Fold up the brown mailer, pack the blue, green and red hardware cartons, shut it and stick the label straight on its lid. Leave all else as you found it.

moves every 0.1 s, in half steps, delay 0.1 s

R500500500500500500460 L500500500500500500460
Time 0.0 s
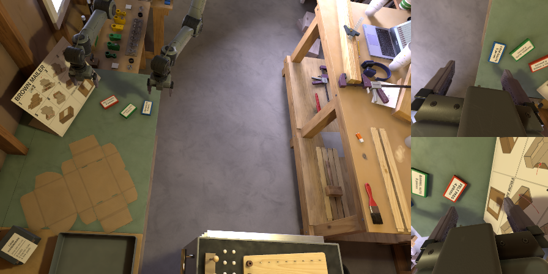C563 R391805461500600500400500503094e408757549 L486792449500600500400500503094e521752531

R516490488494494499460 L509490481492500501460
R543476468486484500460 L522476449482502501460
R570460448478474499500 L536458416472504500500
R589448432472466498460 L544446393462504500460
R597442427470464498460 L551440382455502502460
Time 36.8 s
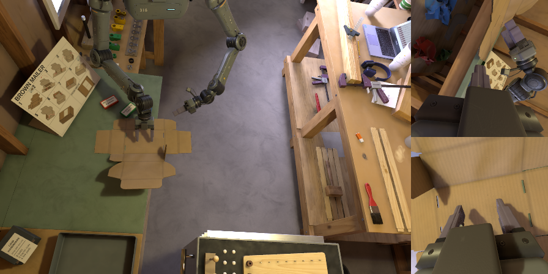C563 R468836399502585448400498493066e409792497 L504841448415526454486405471000e585780541

R485508467530502504500 L462550480
R493512481523500505500 L460534466
R497520493514500504500 L461520462
R498526502 L463510462
R497528506 L467504465
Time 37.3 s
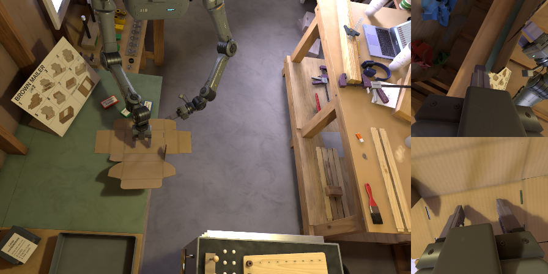C563 R466841394499593464400496493065e420789491 L493850440415525453488405471000e573785531

R497524506 L472502470
R497526506 L484500482
hold
hold
hold
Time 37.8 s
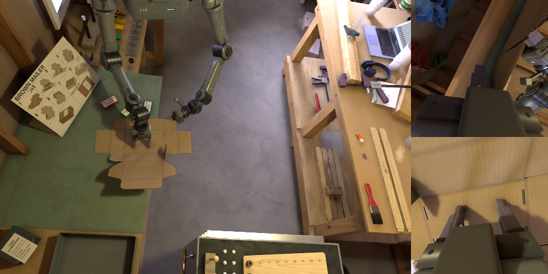C563 R466841394501593464400499493065e420789493 L489850435415525453488405471000e569786527

hold
hold
hold
L504500503
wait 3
L502480502499500494500e523490505
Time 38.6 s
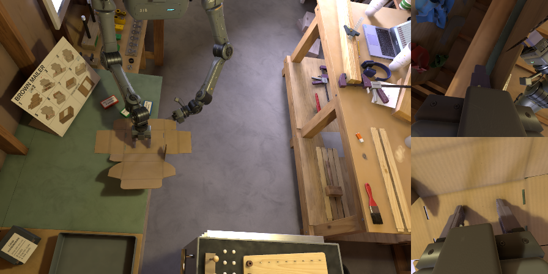C563 R466841394501593464400499493065e420789493 L489850435415525453488405471000e569786527

L500458502498500486500
L498450500495498477500
L493450495492498471500
L488450484492500469500
L488454472490500468500
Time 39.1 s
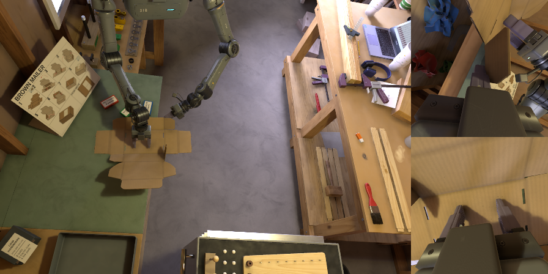C563 R466841394501593464400499493064e420789493 L489838434424542451467409475000e578781529

L490460460490500468500
L494466455490502468500
L498474447488502468500
L500486443488502468500
L504502446491502466500
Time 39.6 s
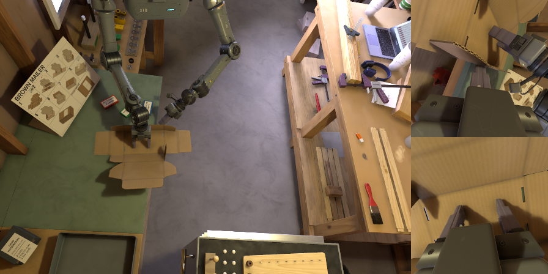C563 R466841394501593463400499493065e420789493 L488832422439559447440422483000e576776517

L507514451493500467500e473480450
L506524458493500467500
L505528464492502469500
L504532472494502473500
L501538478495502479500
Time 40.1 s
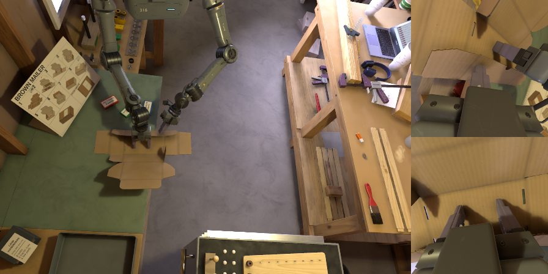C563 R466841393501593463400498494064e419789492 L489836413457571444419442489000e570772508

L498536484498502488500
L497526492501500496500
L496508501505500511500
L494490511507498523500
L495482523508498529500
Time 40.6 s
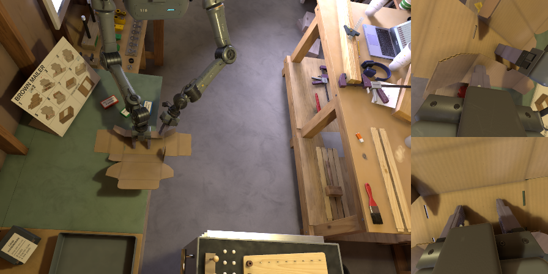C563 R466841393500593462400498494065e419789492 L489835412455569443421439488000e570773508

L493478535508498531500
L493484546509498534500e529510537
L497492552509498534500e528510541
L498502552508498529500
L497506548505498523500
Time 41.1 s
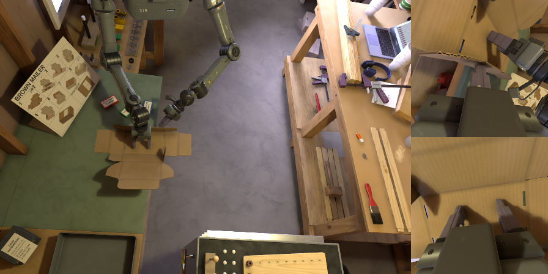C563 R466841393501593462400498494065e419789492 L488831423438557447443420482000e577776519

L497506532504500515500
hold
hold
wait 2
L501504506
L501506508
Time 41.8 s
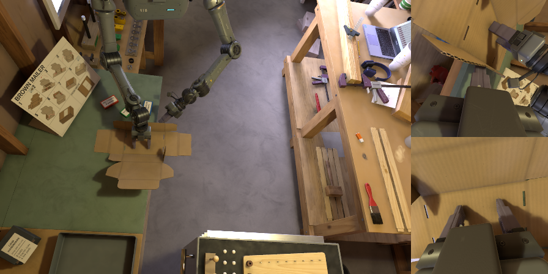C563 R466841393501593462400498494065e419789492 L488831426434554448448417480000e578777522

hold
L499504506
hold
hold
L503500490500504498500
L506498475499510496500
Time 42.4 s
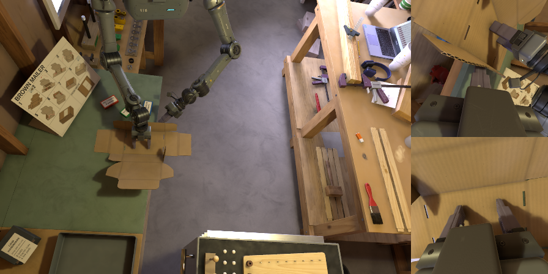C563 R466841393501593462400498494065e419789492 L487832426434554449447417481000e578777521

L506492460496508487500
L502492456494502475500
L500502456492502469500
L502514456492502469500
L503522462492500473500
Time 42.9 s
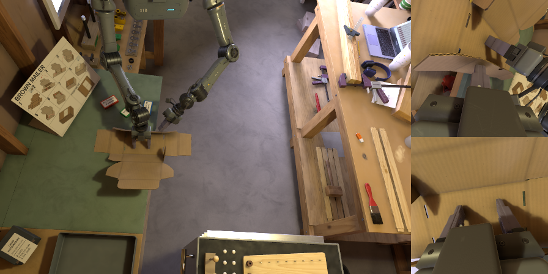C563 R466841393501593462400498494065e419789492 L488832413444565448429430489000e572772509

L502528470493500477500
L501530478495502481500e476490472
L501530480496502487500
L501534482
R497526518505496505500 L498536488
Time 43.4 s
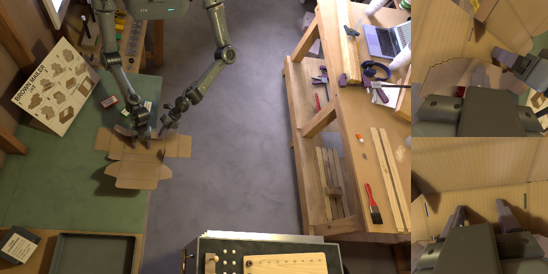C563 R466841393500592462400498495065e419789492 L489836408453569445420440493000e568770504

L497534492502498498500
hold
hold
hold
R497526518
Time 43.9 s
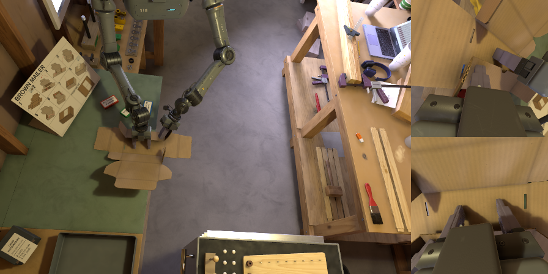C563 R466841393501593462400499495065e419789492 L489838407453570446420441493000e566770503

hold
hold
hold
L497496508503502508500
L499474518504506517500
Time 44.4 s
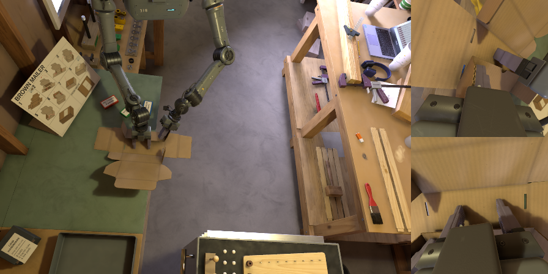C563 R466841393501593462400499494065e419789492 L489837407451570447421439493000e567770503

L499466534506504525500
L501470551510500532500
L501484561511498534500
L503498565511498534500e533516549
L507512564510500530500
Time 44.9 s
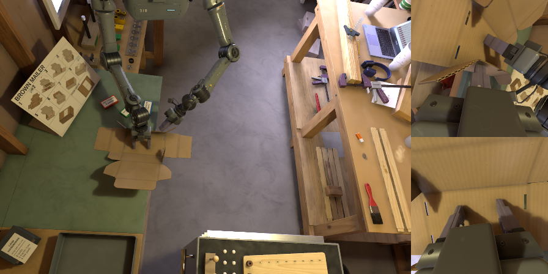C563 R466841393501593462400499494065e419789492 L489830419433558453440421487000e576773514

L514522559507500519500
L516522541500502498500
L519518521493504477500
L523512511492504469500
L527512512493504467500
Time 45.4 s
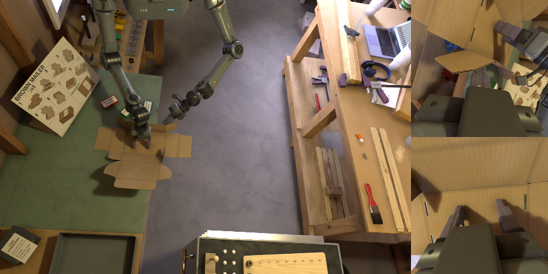C563 R466841393501593462400499494065e419789492 L494834427436561453435425490000e581773519

L529510512491506466500
L529510510491506466500
L531510509491504466500
L533508507493504467500
L531506507494504471500
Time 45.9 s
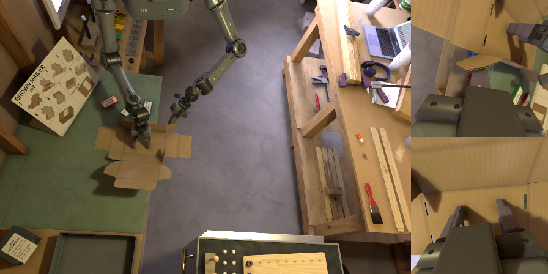C563 R466841393501593462400499494065e419789492 L502836428456574450414449499000e584770518

L528506504494504475500e510484489
L517504507496502485500
hold
hold
hold
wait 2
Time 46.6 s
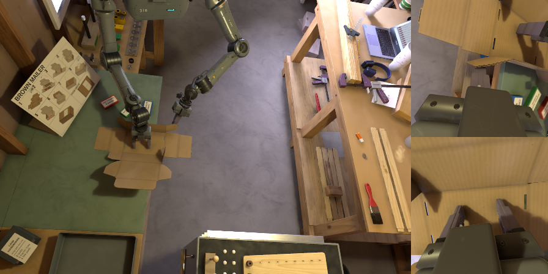C563 R466841393501593463400499494065e419789492 L506836428464577448409459502000e586768517

L499502506
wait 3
L507494483
L510486457
L509488441
L499494439502502500500
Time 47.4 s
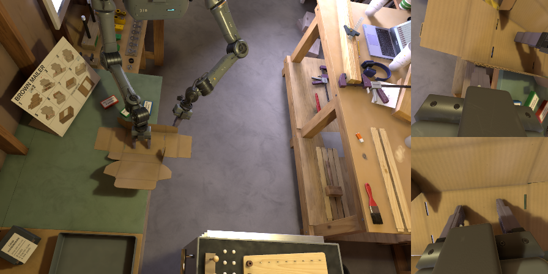C563 R466841393501593463400499494065e419789492 L507834419464577448409459502000e583766512

L482498445508504501500
L465498450512506504500
L449500464517508507500
L440500481523510509500
L439498503521510509500e442478453
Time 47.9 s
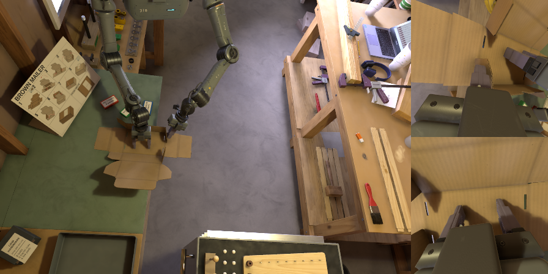C563 R466841393501593463400499494065e419789492 L497833407457582462411454503000e566762496

L444496522517510509500
L458498538513506506500
L469500546508502503500
L477502547
L485506544
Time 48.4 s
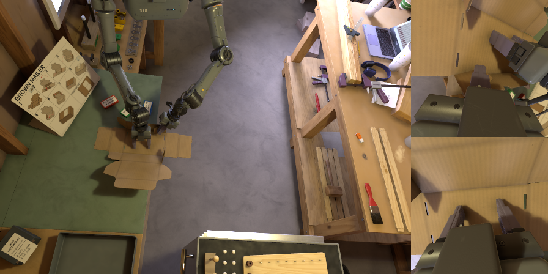C563 R466841393501593463400499494065e420789492 L486832415452583471413450502000e562763495

L492506529
L496506514502502500500
L506504485
L520504456
L538502449498498498500
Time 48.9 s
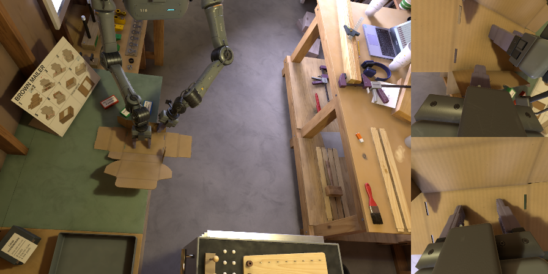C563 R466841393501593463400498493065e420789492 L487833412451583472413450503000e560761493

L550500463492496497500
L551500483483490493500
L545496498473486488500e559516539
L537496511473486488500
L532496515477488491500
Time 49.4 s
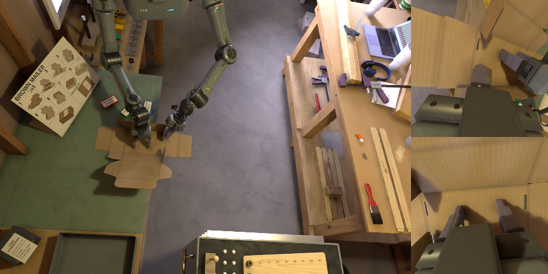C563 R466841393502593463400499493065e420789493 L499831407461580454410457503000e570763499

L519498511487494494500
hold
hold
hold
hold
L501502506500498500500 B501502498
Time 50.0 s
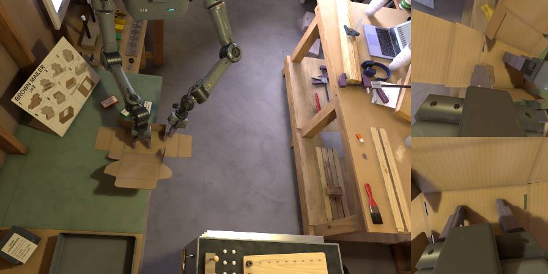C563 R466841393502593463400499493065e420789493 L501831407464578448409460503000e574764502

R498524512503496507500 L503502508500496500500 B501505494
R500524512 L505502509500496500500 B502508490
R500524512501496506500 L503502510500496500500 B503510488
R500524512503494507500 L502502512500494500500 B504512486
R500524512503494507500 L503502510500494500500 B504512486
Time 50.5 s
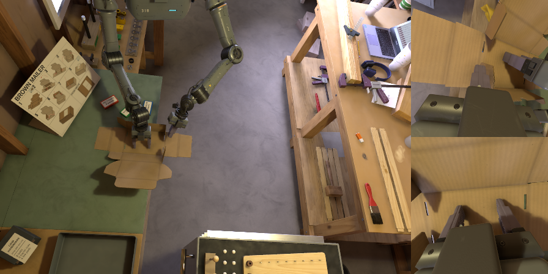C563 R466841394502593463400499493066e423789494 L501831407464578448409460503000e577765499

R500524512503494507500 L503502510500496500500 B503511487
R498524512 L501502510 B503509489
R496524512503498507500 L501502508500498500500 B502506493
R494524511 B501503497
R494524511501498506500
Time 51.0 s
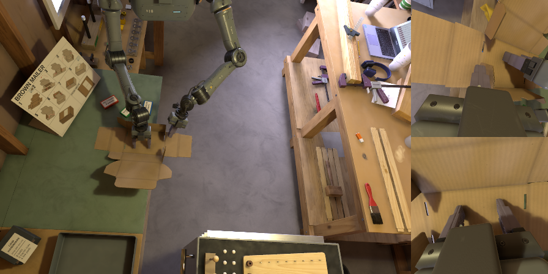C563 R466841394501593464400499494066e425789495 L501831407464577448409460503000e581766496

hold
hold
R499502504500500500500 L509476509
L512448514
L500436502504500501500
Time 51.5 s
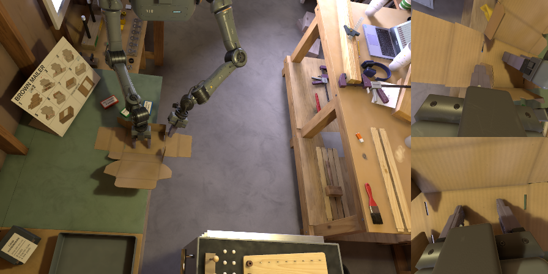C563 R466841394503593463400501493066e425790496 L502827408464577448409460503000e583764497

R500498500500500502460 L480438485506500501500
R500470500500500502460 L457460478507502497500
R498440502500500502460 L440488479509502495500e438480453
R490420503498502500500 L426506483509502493500e426484455
R477416509496506497460 L421520489507502493500e419492462
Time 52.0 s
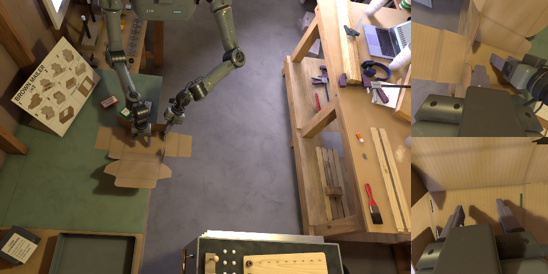C563 R466832394501593463400499493052e425790496 L492817405465581453408461502000e571759486

R454426522497508495460 L426544493507504491500
R435440533495508495470 L438566493507504491500
R423454541494508497500 L457576490505502493500
R420466551494508497500 L477578491505500495500
R428484564492506497500 L493564495503500496500
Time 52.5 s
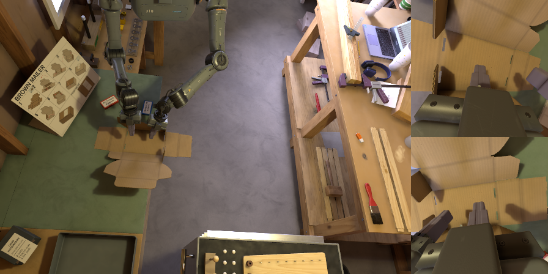C563 R450814402502591458400502500000e422795509 L476832402470586460405468502000e549760482

R438500576490502499500 L500544500
R449510586492502501500 L503534505
R461516589492502501500 L503528505
R479530588 L504518503
R496544582
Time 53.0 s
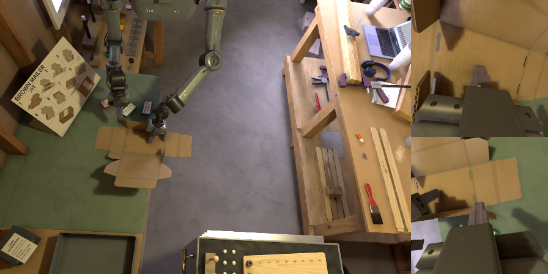C563 R436815425502587450400504503000e414799537 L475841402471587460405469502000e546762483

R503554551
R503560521
R504556501
R503548494
R501528494
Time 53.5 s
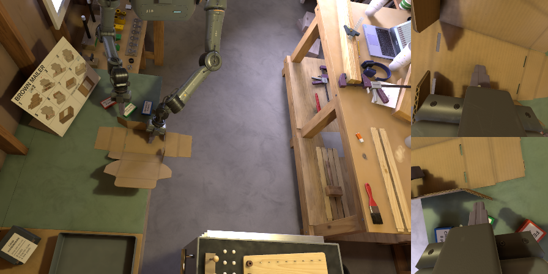C563 R436830434501587450400503503000e402797544 L475841402471587460405469502000e546762483

hold
hold
hold
hold
hold
R502498498
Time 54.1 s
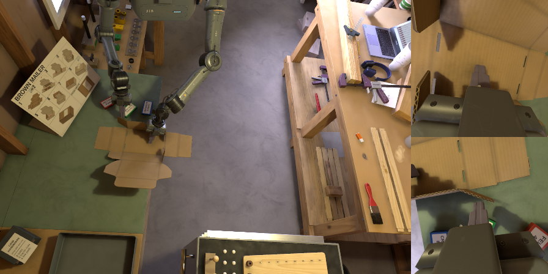C563 R436832433502587450400503503000e402797544 L475841402471587460405469502000e546762483

R503498496
hold
hold
R483506479
R470512457
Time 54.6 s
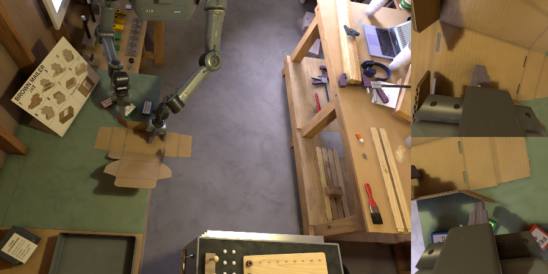C563 R435833431502587450400503503000e404797542 L475841402471587460405469502000e546762483

R474504442
R487496435
R506494432504500499500
R523496437508502497500
R542496447517500494500
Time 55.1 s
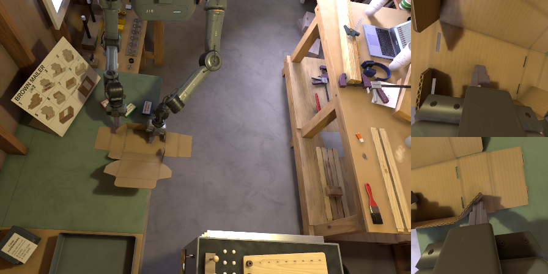C563 R434833413503589454400505503000e415799526 L475841402471587460405469502000e546762483

R556496464523498493500
R565496487523498493500
R561496509519498495500
R550500531515500496500
R538500544
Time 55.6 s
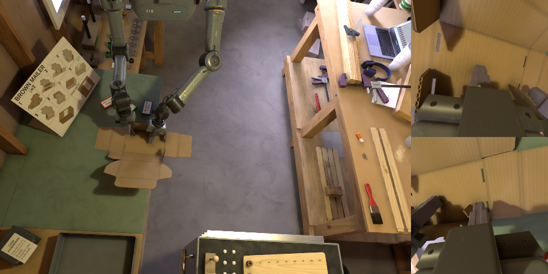C563 R450832411509595471401510503000e429797514 L475841401471587460405469502000e546762483

R528504546502500498500
R518506541
R511504524
R499502504
R486500472
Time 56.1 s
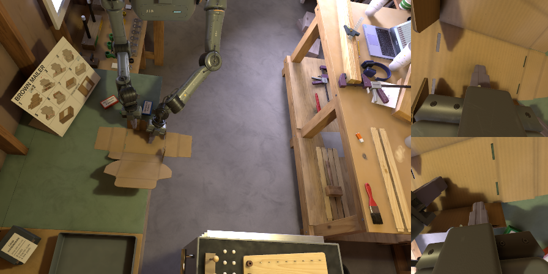C563 R454832418509595472401511503000e428798520 L475841401471587460405469502000e546762483

R473498448
R455496445498500502500
R443496463491500505500
R441496491479502507500
R450496513469502508500
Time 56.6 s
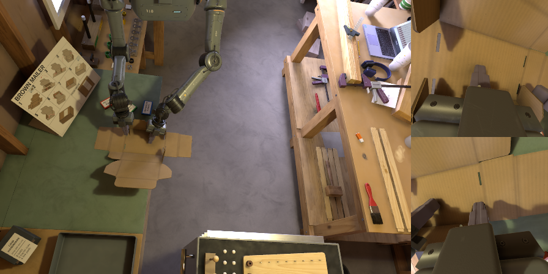C563 R442831408506593464400508503000e424797515 L475841401471587460405469502000e546762483

R456496512467494501500e449512561
R454494495472486496500
R454496469476476486500e542502502
R455498449479466479500e562492450
R458502441483464477500
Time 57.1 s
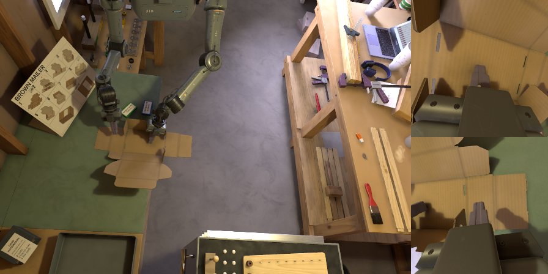C563 R429830403521580444402514484000e425798519 L475841401471587460405469502000e546762483

R459510433483464477500
R458514425483466479500
R466514428486472482500
R479518434490478484500
R491524440492482489500
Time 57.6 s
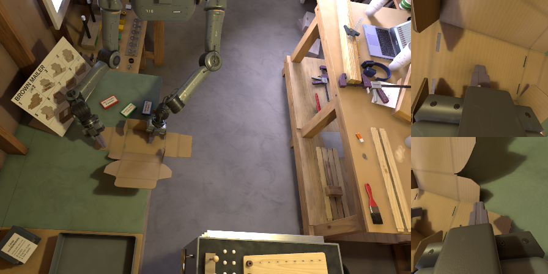C563 R420834383552564444416528454000e413787492 L475841401471587460405469502000e546762483

R500524445495488493500
R513526451
R528524464500500502500
R535516481
R527508492
